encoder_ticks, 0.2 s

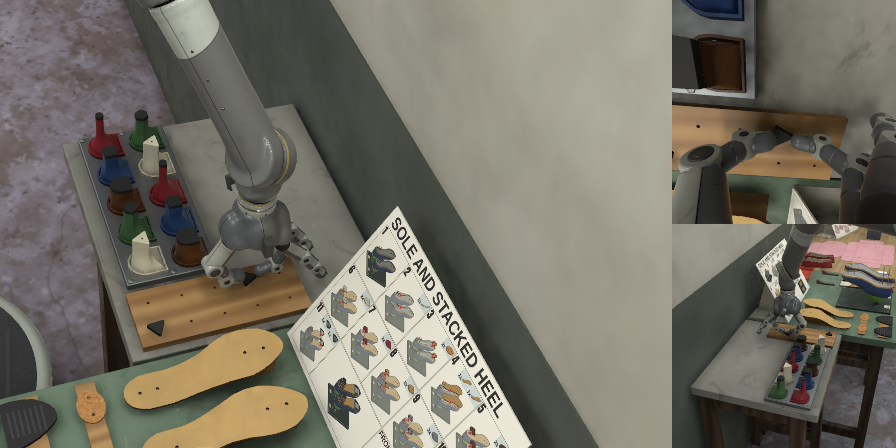R joints 7 78 -23 72 27 44 -67, 651 -229 25, 0 0 -100, 98 21 0, 17, tips 0 -22 158, 30 114 165, 0 19 160, -30 114 165. Torso joints 962. Base. Camera 401 -1342 1437, 22 64 -74, 97 -20 12
2127,2936,1787,2862,2354,2546,1281,17,0,-22,158,30,114,165,0,19,160,-30,114,165,962,0,0,2048

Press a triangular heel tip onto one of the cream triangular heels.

2123,2913,1785,2886,2352,2547,1284,2,0,-17,156,30,106,170,0,12,157,-30,106,171,963,0,0,2048
